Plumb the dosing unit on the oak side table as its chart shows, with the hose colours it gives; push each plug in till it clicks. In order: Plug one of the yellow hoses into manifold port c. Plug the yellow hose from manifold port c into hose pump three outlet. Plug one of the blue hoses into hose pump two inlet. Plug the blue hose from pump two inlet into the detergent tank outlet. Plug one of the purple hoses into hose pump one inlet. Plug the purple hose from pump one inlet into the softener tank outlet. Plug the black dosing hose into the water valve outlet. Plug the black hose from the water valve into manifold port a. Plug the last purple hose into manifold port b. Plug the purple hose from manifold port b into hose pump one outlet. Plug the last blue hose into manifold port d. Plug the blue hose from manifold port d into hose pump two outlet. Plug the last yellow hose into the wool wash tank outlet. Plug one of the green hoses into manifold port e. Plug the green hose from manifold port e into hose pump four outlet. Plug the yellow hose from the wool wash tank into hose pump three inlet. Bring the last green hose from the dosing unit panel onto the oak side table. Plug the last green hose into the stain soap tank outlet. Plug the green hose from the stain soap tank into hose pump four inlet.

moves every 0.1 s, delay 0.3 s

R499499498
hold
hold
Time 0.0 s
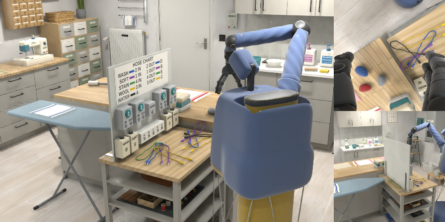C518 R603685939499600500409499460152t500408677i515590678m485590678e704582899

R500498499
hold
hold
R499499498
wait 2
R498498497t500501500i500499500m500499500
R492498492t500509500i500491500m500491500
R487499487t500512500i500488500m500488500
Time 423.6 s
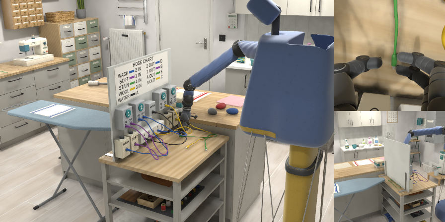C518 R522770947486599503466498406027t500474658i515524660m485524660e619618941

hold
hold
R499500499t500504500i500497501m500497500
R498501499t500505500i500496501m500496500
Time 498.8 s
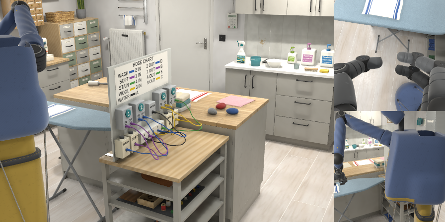C518 R227691947528582550587500451026t500475659i515524660m485524660e267544946

B536523423
B534522427
B531521432
B528519438
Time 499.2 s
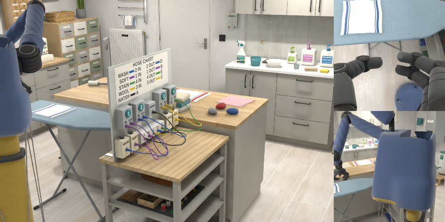C518 R251691962539582541573500431026t500475659i515524660m485524660e290544951

B525517444
B522514453
B518512462
B513509471
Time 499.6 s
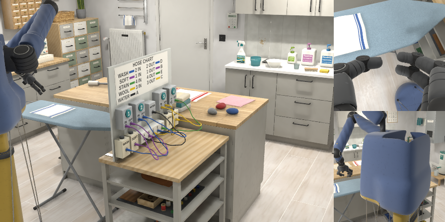C518 R273691969547582533558500418026t500475659i515524660m485524660e308544951

B509506480
B505503490
B501502494
B500504490
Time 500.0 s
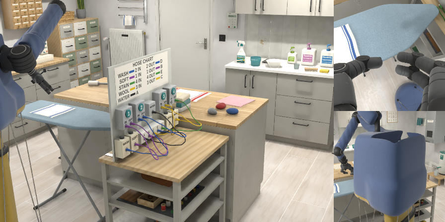C518 R286691971550582528549500413026t500475659i515524660m485524660e317544950

B501508481
B502512471
B502516462
B503519454
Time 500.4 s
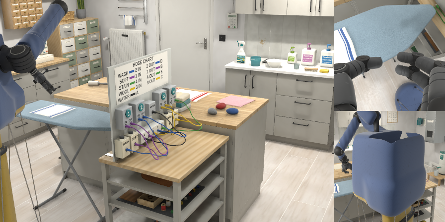C518 R289691970551582526546500411026t500475659i515524660m485524660e320544948

B504522446
B504525439
B505527432
B506529427
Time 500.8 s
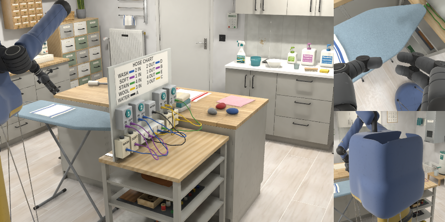C518 R300691965554582520535500406026t500475659i515524660m485524660e329544937

B506531423
B506533420
B507534418
B507533417
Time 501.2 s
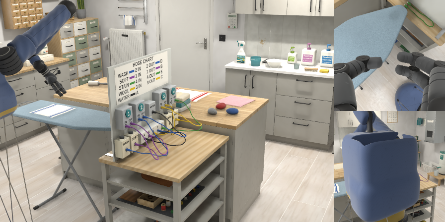C518 R318691951556582508515500401026t500475659i515524660m485524660e341544918

B506533418
B506533420
B506532422
B506530426
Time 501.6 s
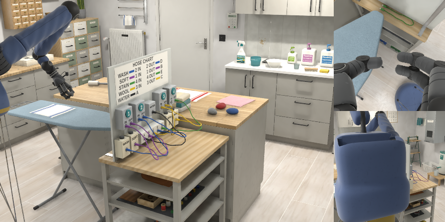C518 R333691934557582496493500400026t500475659i515524660m485524660e348544899

B506528430
B505526437
B504523444
B503520451
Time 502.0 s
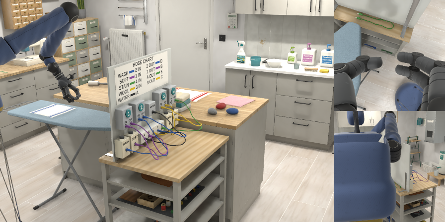C518 R346691909554582482468500405026t500475659i515524660m485524660e352544869

B503517459
B502513468
B502509477
B501505487
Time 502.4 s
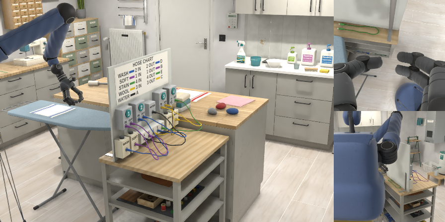C518 R351691892550582473453500412026t500475659i515524660m485524660e350544854

hold
hold
hold
B501502502
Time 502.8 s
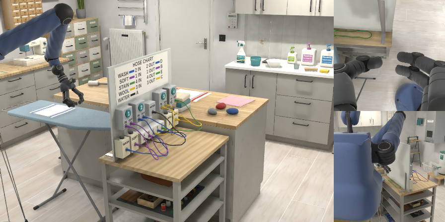C518 R352691886549582470448500415026t500475659i515524660m485524660e349544849

B507508510
B516517523
B524527535
B530536546
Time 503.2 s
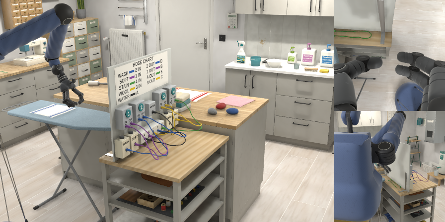C518 R352691887549582471449500414026t500475659i515524660m485524660e350544853

B536543555
B539547560
B540548561
B538546559
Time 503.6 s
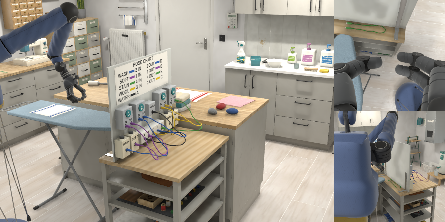C518 R352691923552582476459500409026t500475659i515524660m485524660e354545893

B535542554
B530536545
B523527534
B514516522
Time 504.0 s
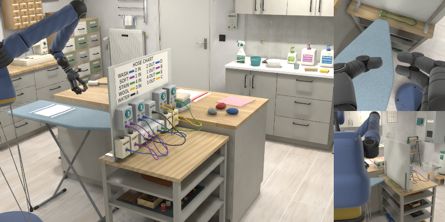C518 R344691976555582486475499403026t500475659i515524660m485524660e351544944

hold
hold
hold
hold
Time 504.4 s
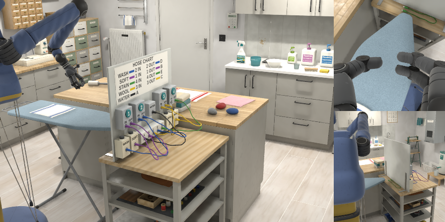C518 R336691999556582490484499401026t500475659i515524660m485524660e348544964

hold
hold
hold
hold
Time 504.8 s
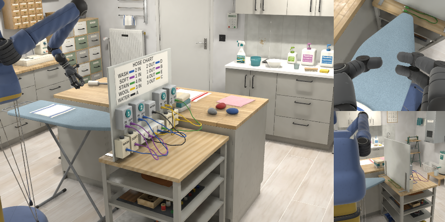C518 R337691999556582491484500401026t500475659i515524660m485524660e348544965

hold
hold
R506500497502507502500e506495490
R515502493505515505500e515496477
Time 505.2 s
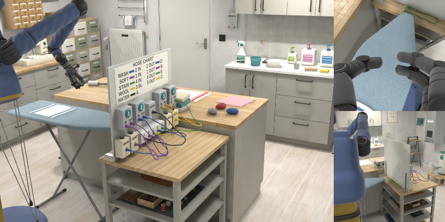C518 R336691999556582491484500401026t500475659i515524660m485524660e348544965

R524502489508523507500
R530503485510528509500
R533504484511530510500
R533504484510530509500
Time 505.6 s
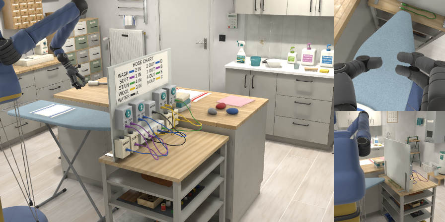C518 R341692998551585487470503405026t500475659i515524660m485524660e354543956

R532504485510531509500e536517438
R531504485511531510500e533518433
R531504484511530510500
R532505483511530509500
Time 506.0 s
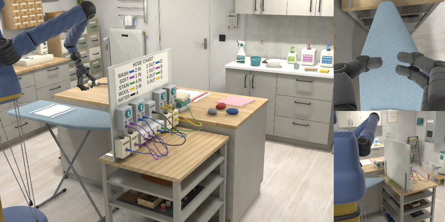C518 R353694992533593482435509425026t500475659i515524660m485524660e367548937

R533505483510531508500
R533505483509531508500
R533504483507532505500
R533505483504533503500
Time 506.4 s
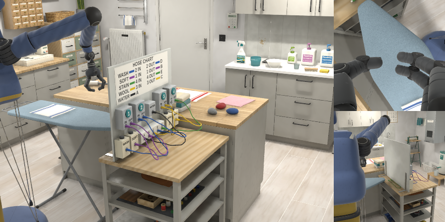C518 R369698985510599488405506469026t500475659i515524660m485524660e382558902

R533506484501533501500
R533506484499533500500
R533505483499534500500
R533505483499534500500
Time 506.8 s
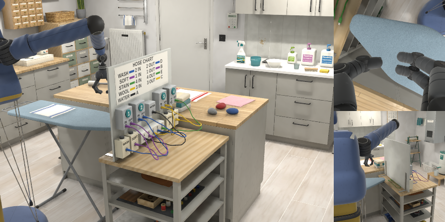C518 R384700977498600495402499517026t500475659i515524660m485524660e387568884

R534505482499533500500e502513486
R533507482498533500500
R533511483499533499500
R533516483499533498500
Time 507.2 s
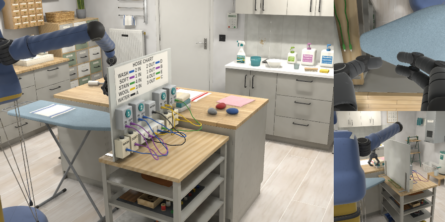C518 R399703970494600496422499563026t500475659i515524660m485524660e388574875

R534524482499533497500e503521491
R533530483499533496500e503522493
R531536484500531495500e503525495
R529540485500529495500
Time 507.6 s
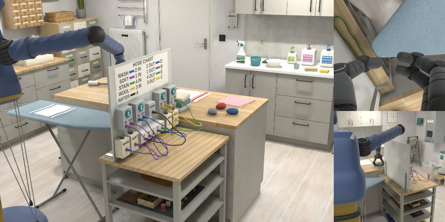C518 R414710963493600497462500593026t500475659i515524660m485524660e389581870

R528542486500527494500
R527542487500526494500
R526542487500525494500e502529508
R525539487500524494500
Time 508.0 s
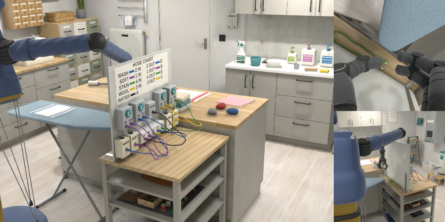C518 R429726956497600498508502600026t500475659i515524660m485524660e390592869

R520531490500520494500
R514523493500514495500
R506511497500507497500
hold
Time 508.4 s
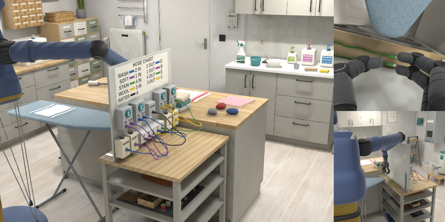C518 R441744950503600497544502590026t500475659i515524660m485524660e391603872

hold
hold
hold
hold
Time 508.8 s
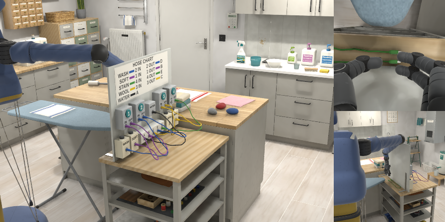C518 R444749948506600496552500585026t500475659i515524660m485524660e391605872

R500499501
hold
hold
hold
R501508497
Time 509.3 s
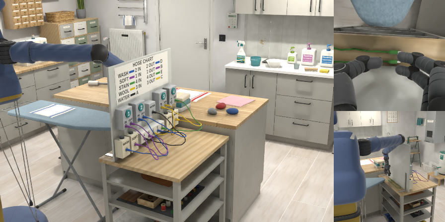C518 R444749949506600496552500585026t500475659i515524660m485524660e391606873

R504521495e499514509
R505532493e500520514
R507536493e499524514
R504533493e499524512
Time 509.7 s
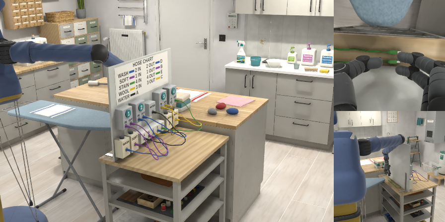C518 R445752948506600496552500585026t500475659i515524660m485524660e391608874

R501525496e499521510
R499516499e499515509
R498512500
R498506500
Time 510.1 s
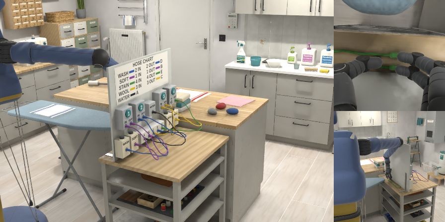C518 R448767945505600496552501585026t500475659i515524660m485524660e391616878

hold
hold
hold
hold
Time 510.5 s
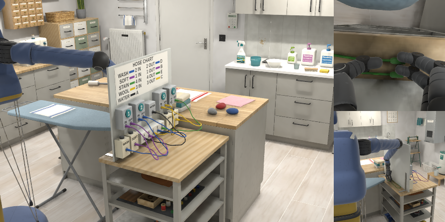C518 R448772945506600496552500585026t500475659i515524660m485524660e390618879

hold
R499499500
R499500500501500500500
R498501500
R498501499
R499501500
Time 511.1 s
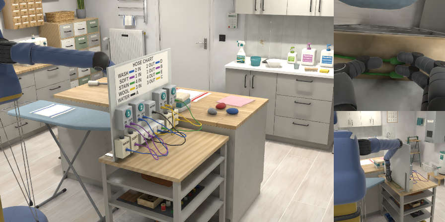C518 R448773945506600497552500585026t500475659i515524660m485524660e390619879

R499498500
hold
Ri500499501
hold
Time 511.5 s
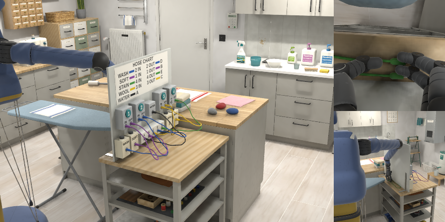C518 R448773945506600497552499586026t500475658i515524660m485524660e390619879

hold
hold
hold
R499498501
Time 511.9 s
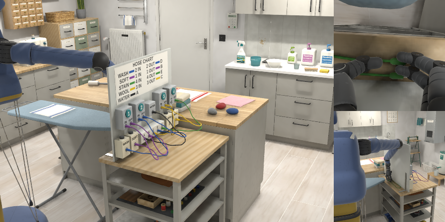C518 R448773945506600497552499585026t500475658i515523660m485524660e390619879

R500499505
R501499510
R501499515i500501499
R502499520
R504499523
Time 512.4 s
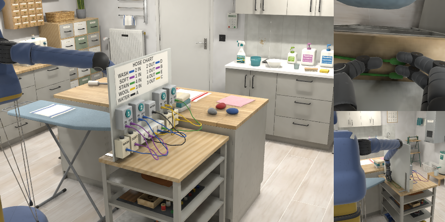C518 R448773947506600497552499585026t500475659i515523660m485523660e390619881

R504499525t500501500i500501500
R504500526
R504499524
R503499520i500500501
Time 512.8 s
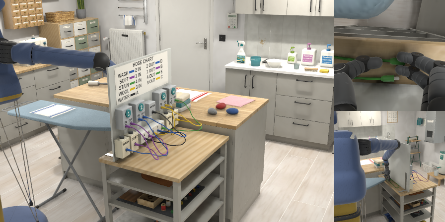C518 R450773955506600497552500585026t500475659i515523659m485524660e390622890

R502500516
R501499511
R500499507i500501501
hold
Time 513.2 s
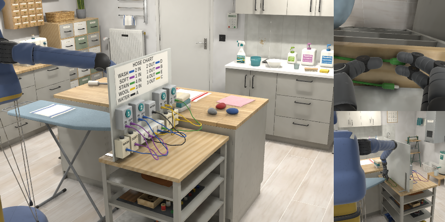C518 R452773964506600497552500585026t500475658i515524659m485523660e389624897

Rm500501501
hold
Rt500500501
R498499500
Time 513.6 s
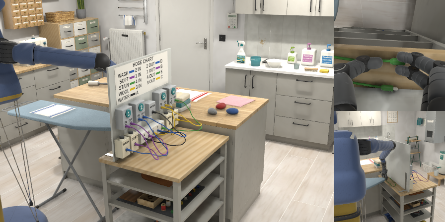C518 R453773968506600497552500585026t500475658i515524660m485523660e388625901

R498492500499499500500
R498481500499497500500
R499476501499488499500
R498478501498477499500
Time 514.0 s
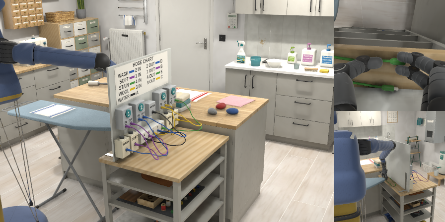C518 R453773968506600497552500586026t500475659i515524660m485524660e389624901

R497481502498470499500t500500499i500500499m500500499
R497482502498467499500e501491498
R498484502498467499500e500498493
R498487501498467499500e500498494
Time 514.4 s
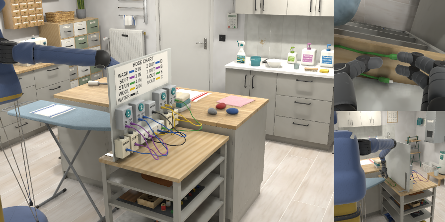C518 R452764968508600496530501595026t500475659i515524661m485524661e390616898

R498491501499467499500
R499495501499467498500e500501494
R499498501500467498500e500504492
R499499500500467498500
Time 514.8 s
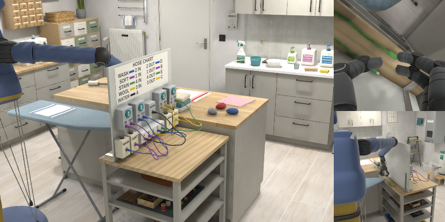C518 R452759969511599499481504598026t500475658i515524660m485524660e390612894

R500498500500467498500e500506491
R500499500500468499500
R500499499500473499500
R500498501501480499500
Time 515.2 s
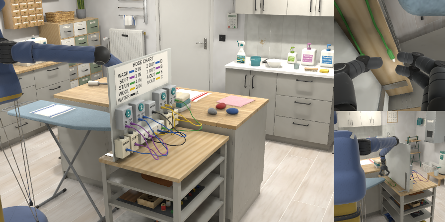C518 R452759970513599504436506577026t500475658i515524660m485524660e391612889

R498498500501488499500e500506497
hold
hold
hold
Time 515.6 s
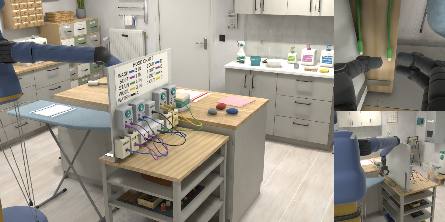C518 R453759970512599509413507549026t500475658i515524660m485524660e391612886

hold
hold
hold
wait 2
R501509499501498502500
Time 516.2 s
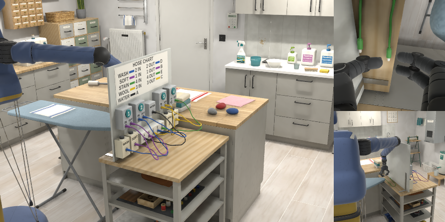C518 R453759970513599509412507548026t500475658i515524660m485524660e391612886

R502522498502495505500
R503528498502495505500
R502526500502497504500
R500521499502499502500
R498514500
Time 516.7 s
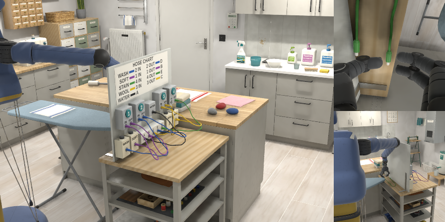C518 R454767969506599511410501543026t500475658i515524660m485524660e390618889

R498506499
hold
Ri500500501
Ri500500502
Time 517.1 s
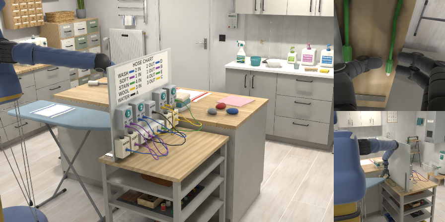C518 R454774969504599513409498542026t500475658i515523659m485524660e390623891

Rt500504500i500497501m500496500
R499500501t500505500i500496501
R500502501i500496501m500495500
Rt500503500i500496501m500495500
Rt500502501i500497502
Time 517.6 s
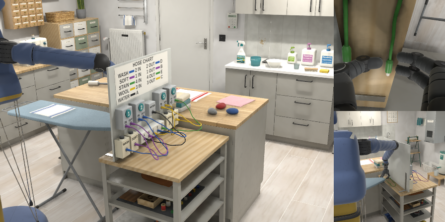C518 R454774969504599513409498542023t500477658i515522659m485522660e389624892

Rt500502501i500497502m500495501
Rt500503501i500497502m500495501
Rt500503500i500497501m500495500
Rt500499500i500497501m500500499
